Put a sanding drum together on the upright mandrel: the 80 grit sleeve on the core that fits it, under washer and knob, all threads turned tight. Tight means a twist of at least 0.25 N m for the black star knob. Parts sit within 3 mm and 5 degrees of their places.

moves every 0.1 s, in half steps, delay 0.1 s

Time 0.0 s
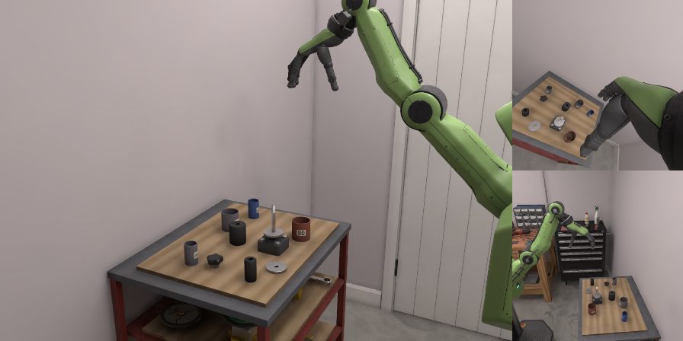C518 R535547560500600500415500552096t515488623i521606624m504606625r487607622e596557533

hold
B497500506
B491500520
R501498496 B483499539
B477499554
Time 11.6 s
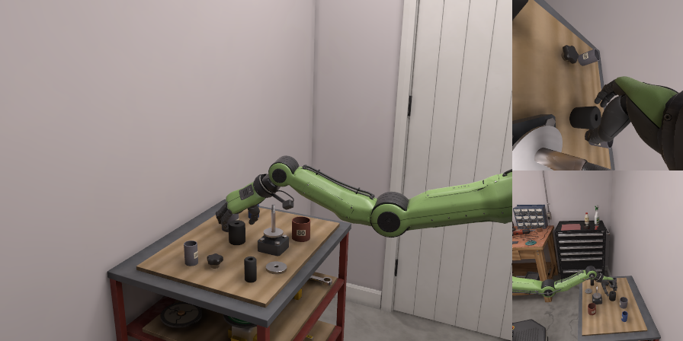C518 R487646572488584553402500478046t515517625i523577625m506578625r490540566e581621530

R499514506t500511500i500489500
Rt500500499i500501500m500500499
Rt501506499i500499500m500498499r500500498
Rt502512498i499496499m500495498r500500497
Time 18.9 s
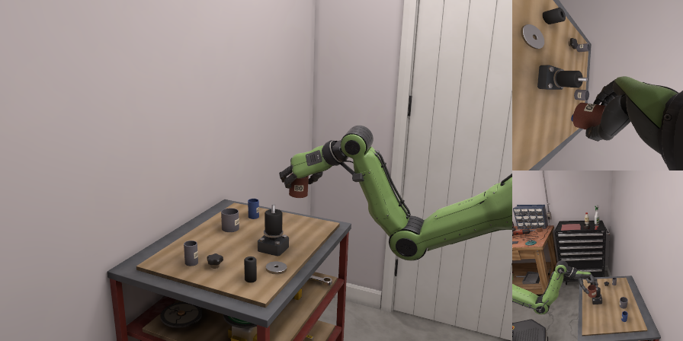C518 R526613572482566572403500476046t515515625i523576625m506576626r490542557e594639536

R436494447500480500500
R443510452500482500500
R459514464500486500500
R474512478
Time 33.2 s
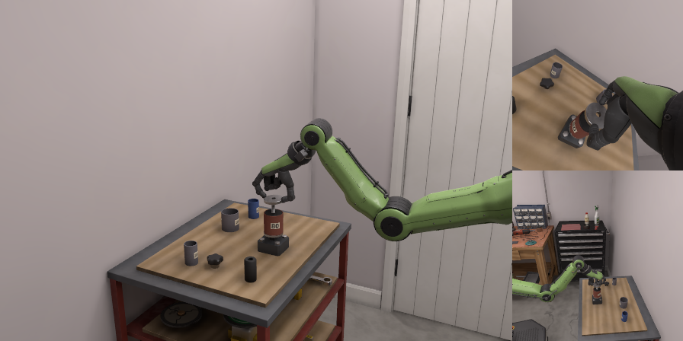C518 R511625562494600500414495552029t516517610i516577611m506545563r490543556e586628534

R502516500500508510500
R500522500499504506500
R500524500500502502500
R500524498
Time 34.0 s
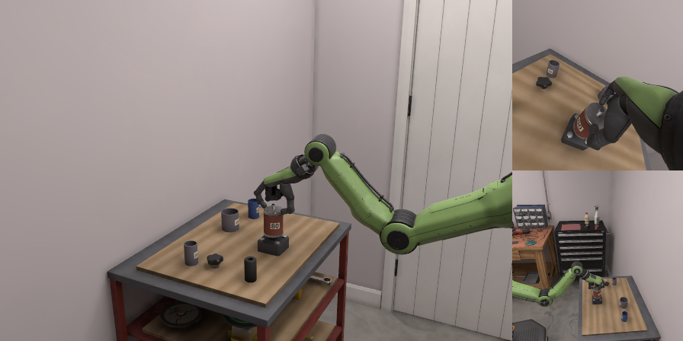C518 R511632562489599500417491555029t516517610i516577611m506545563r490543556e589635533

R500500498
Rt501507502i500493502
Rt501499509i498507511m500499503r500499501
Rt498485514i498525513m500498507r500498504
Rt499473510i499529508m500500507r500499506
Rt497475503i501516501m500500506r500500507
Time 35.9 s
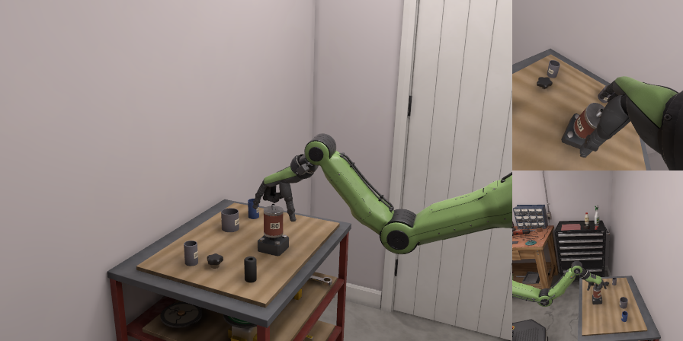C518 R510628562489599500416491553066t515490624i515599625m506544574r490541566e587631533

R454480451521454488500t500512500i500488500
R448500447527446488500t500509500i500495500
R454510451531444490500t500509499i500496500
R460516452532446493500t500501500i500497500
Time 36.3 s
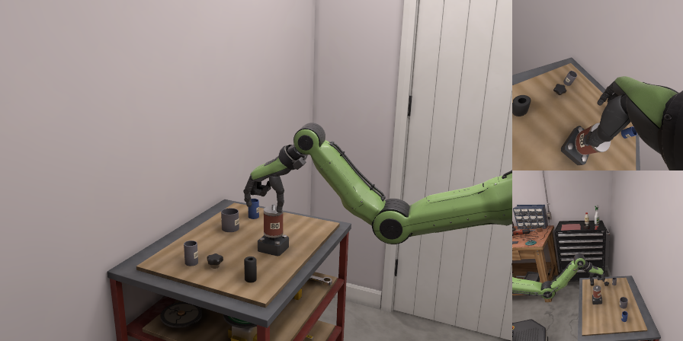C518 R500625552496599516402493516042t515507625i515584625m506544574r490541566e581624526

R461518454534446495500t500505500i500491499m500500498r500500499
R461522456537448500500t500499500i500499500m500499500r500500501
R463526457538448504500t500507500i500496500m500499500r500500499
R463532455539450507500t500502500i500504501m500500501r500500501
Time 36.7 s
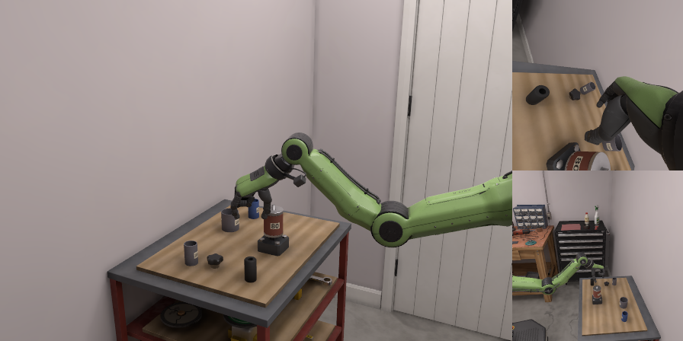C518 R492629543486591539403495476037t515509625i515579625m506543574r490540566e579626519

R461536454539452509500t500502500i500503500
R455544453538456515500
R453552455535462516500
R463546465528472512500
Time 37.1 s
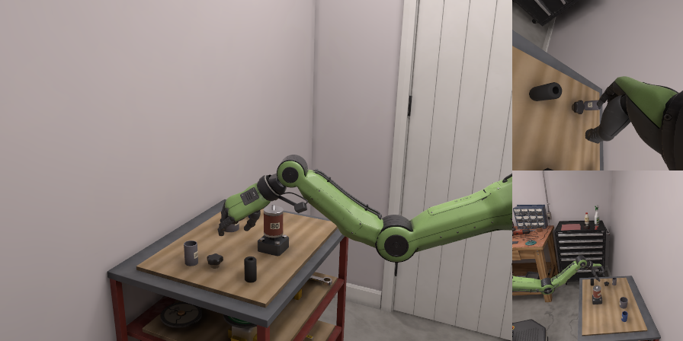C518 R483637536466578553415498448036t515511625i515582625m506544574r490540566e581633511

R475532476516484510500
R487516487507494506500
hold
hold
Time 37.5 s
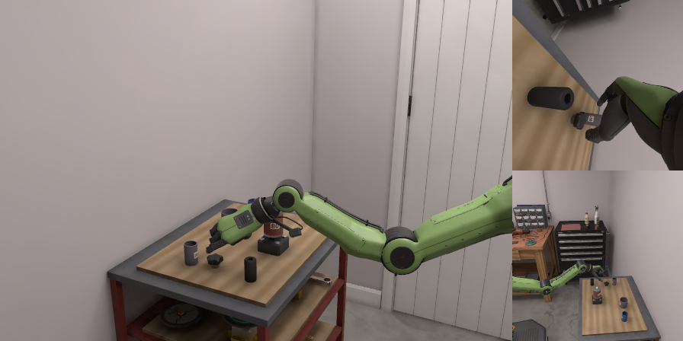C518 R478642532456569557421500439036t515512625i515582625m506544574r490540566e582635508

R500500498500500500500
R500504500
R494516509500502500500
R488532518500504500500
R485540521500504500500
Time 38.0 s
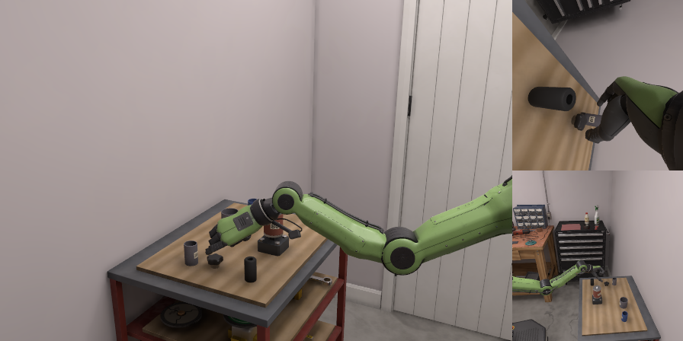C518 R476646533457569558420500440036t515512625i515582625m506544574r490540566e582634509

R485542519500504500500t500504500i500496500
R488536518500504500500t500511500i500488500
R491526514t500512500i500488500
R494514507t500511500i500489500
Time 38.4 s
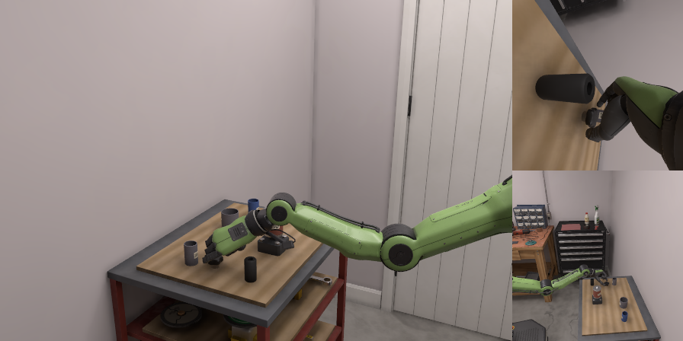C518 R474653537458570559419500442026t515518625i515574625m506544574r490540566e581633511

Rt500499500i500499500
Rt501504498i501494498m500500498r500500498
Rt502510497i502489497m500500497r500500497
Rt502513497i502488497m500500497r500500497
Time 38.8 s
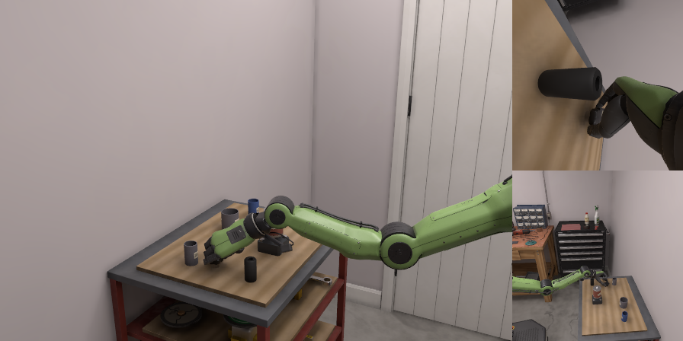C518 R473654537458569559418500442022t515520624i515571625m506544573r490541565e581633511

Rt501514497i501487497m500500497r500500497
R500486500m500500497r500500497
R502458502m500500497r500500497
R512430509500502500500t501513498m500500497r500500497
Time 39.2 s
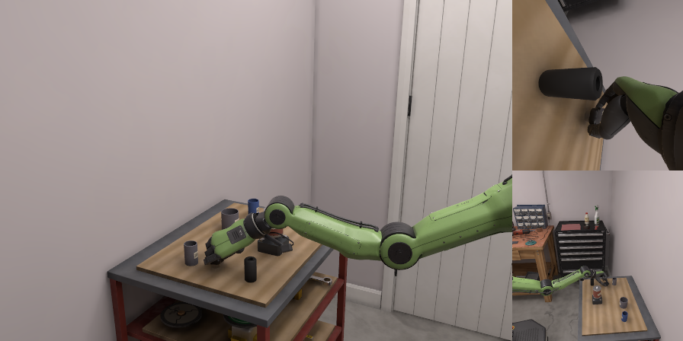C518 R474652538459570559418500442021t515521624i515571625m506544569r490541561e581632512

R529418517500504500500
R543420526500506500500m500500497r500501497
R554426535500508500500
R561434540500510500500m500500497
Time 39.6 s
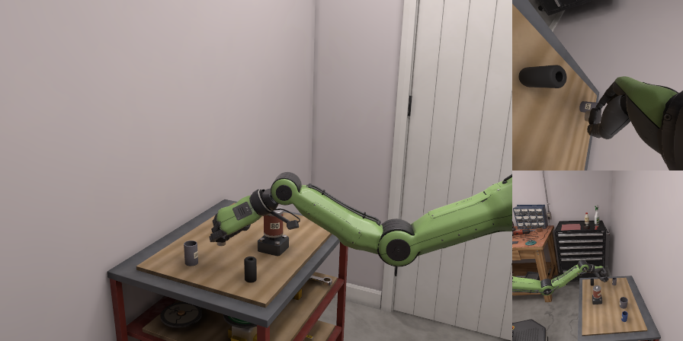C518 R482634542461569560416500445021t515521624i515571625m506544565r490541557e582633514

R564438543500512500500m500501498r500501499
R568444546500514500500
R571452549500514500500
R573462549500516498500
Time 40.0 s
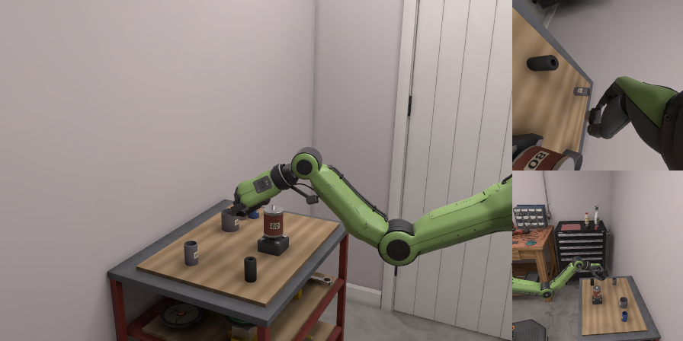C518 R495623550465569563412499452022t515521624i515571625m506545563r490542556e584635520

R573472549500516498500
R564484543500516500500
R548496533500512500500
R530502521500508498500
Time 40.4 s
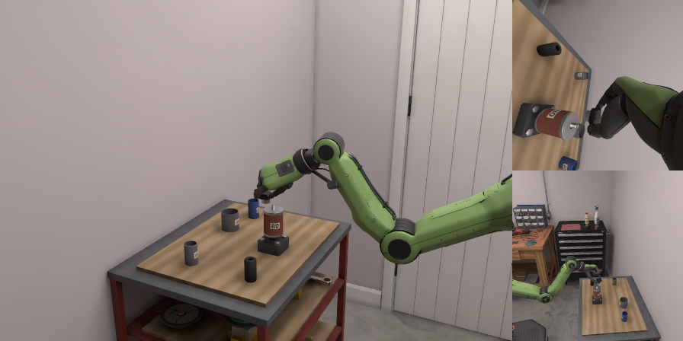C518 R509618559472569566408499462022t515521624i515571625m506545563r490542556e588638526

hold
hold
hold
R498510500
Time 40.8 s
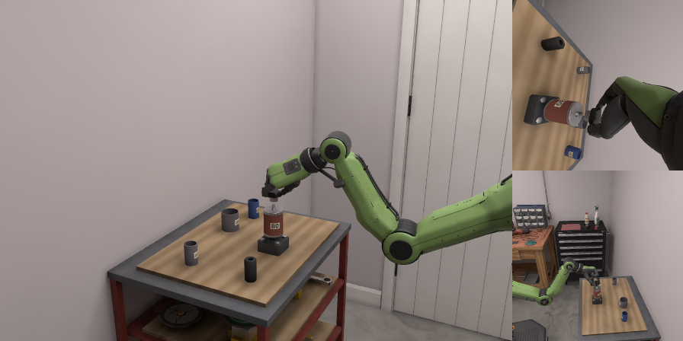C518 R512618561474570567407500464022t515521624i515571625m506545563r490542556e589638527

R498520500
R498526498
R498522498t499513497r500501499
R500512500
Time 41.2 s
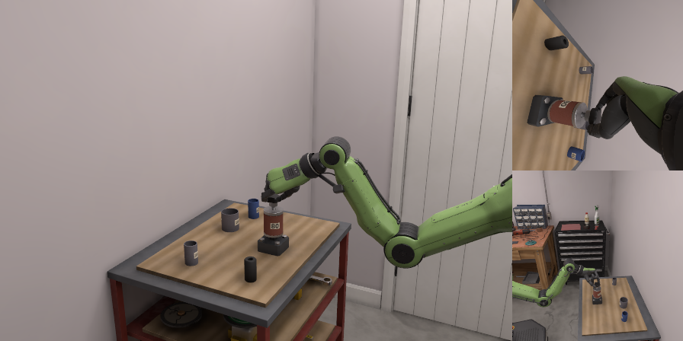C518 R511623561474570567407500464021t515521624i515571625m506545563r490543556e591641526

hold
hold
hold
R498500500489506495500
R496498501477516491500
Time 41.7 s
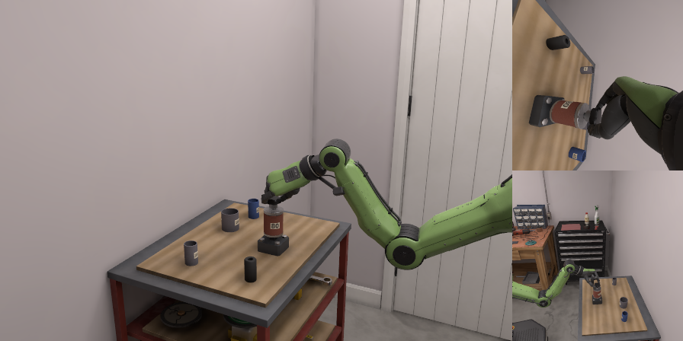C518 R512623561475570567407500464021t514522624i514571625m506545563r490543555e590640527

R495496505465526490500
R494496507457536490500
R496496509451546491500
R496496509448554495500t502513498
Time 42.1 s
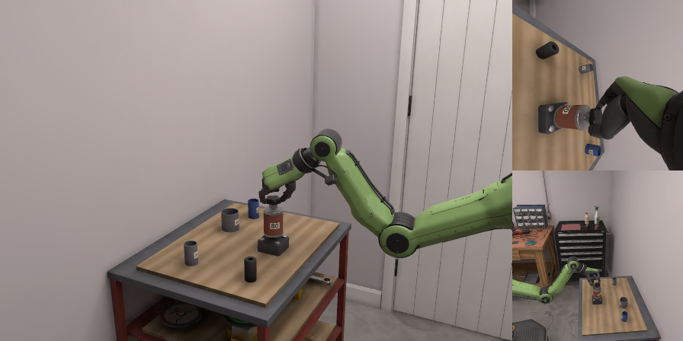C518 R511623561492587548401500485021t513521624i514571625m506545563r490543555e585630530

R498498510447562500500
R500498510449566507500t502510498i502490498
R502500511457562511500t501503500i501497500
R502500509466552513500t500499500i500501500
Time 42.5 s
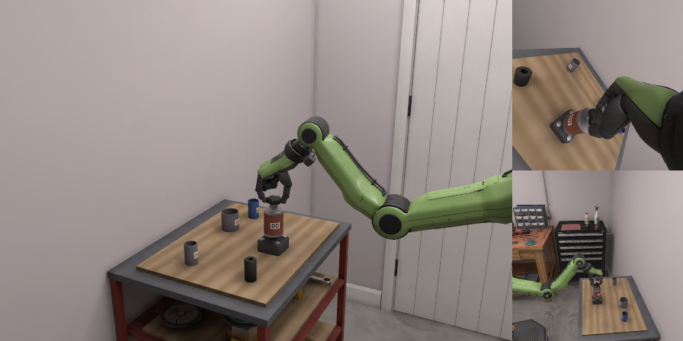C518 R511623562504599512405500530022t514521624i515571625m506545563r490543555e583623533

R496502507482532508500t499498500i499502500
R487502505493510505500t500497500i499503500
R472500496500496502500t500496500i499504500
R460500485500490500500t501492500i500508500m500499505r500498504
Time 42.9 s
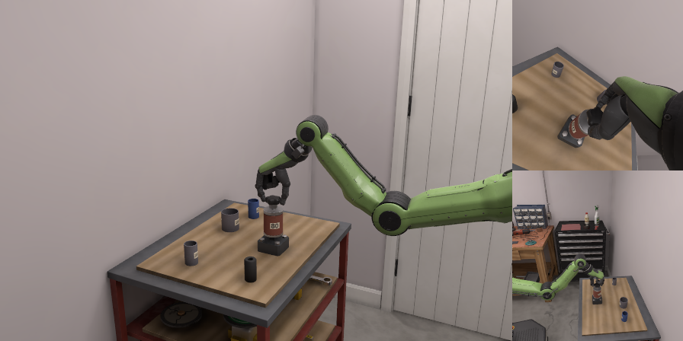C518 R509623563500600500412500548028t513516624i514574625m506545563r490543555e583621534

R453500491500492500500t503495500m500498507r500497506
R456502506t503498500m500499507r500497507
R468500524t502503500m500500506r500499506
R481500539502504502500t500508500i501501500r500500504
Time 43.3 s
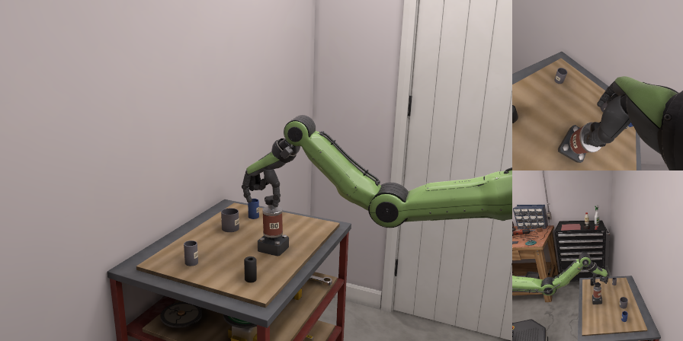C518 R500623563501600499410501544045t519503624i514581625m506543571r490540563e580613533

R500500545502508502500t497510500
R516502547502510500500t492511500m500500501r500500501
R532502538502508500500t489509500r500500501
R543504528500508498500t483505501
